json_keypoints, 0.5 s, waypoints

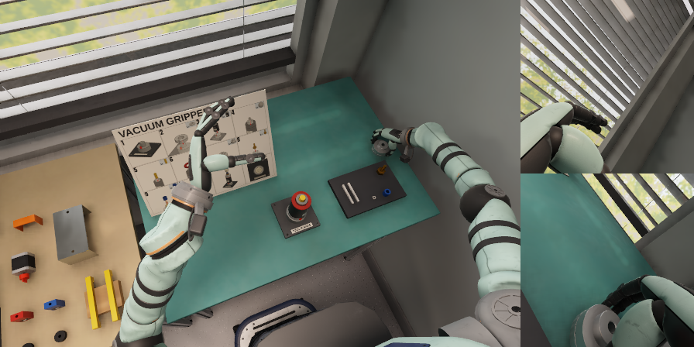R 555 -499 23, 0 0 -100, 97 26 0, 52, tips 13 5 104, 18 70 106, 3 70 105. L 447 43 540, 15 -98 12, -93 -18 -31, 81, tips 13 10 103, 18 -89 104, 3 -89 105. Base. Camera 182 134 953, 40 -19 -90, -35 -93 4
{"right": {"points": [554.1, -498.7, 142.6, 519.6, -507.9, 22.4, 589.5, -489.2, 22.8], "thumb": [12.7, 5.0, 104.4], "index": [17.9, 69.6, 105.6], "middle": [3.2, 70.2, 105.5]}, "left": {"points": [428.7, 160.9, 525.4, 400.3, 34.0, 523.7, 494.0, 52.5, 555.4], "thumb": [12.7, 10.3, 103.3], "index": [17.8, -89.0, 104.3], "middle": [3.4, -89.5, 105.3]}, "base": [0.0, 0.0, 0.000]}

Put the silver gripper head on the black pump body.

{"right": {"points": [553.6, -494.2, 159.0, 527.7, -503.7, 39.1, 579.2, -486.0, 38.9], "thumb": [13.8, 22.2, 103.5], "index": [17.9, 58.5, 104.3], "middle": [3.1, 64.0, 104.1]}, "left": {"points": [428.4, 160.8, 525.3, 400.0, 33.8, 523.9, 493.7, 52.4, 555.5]}}
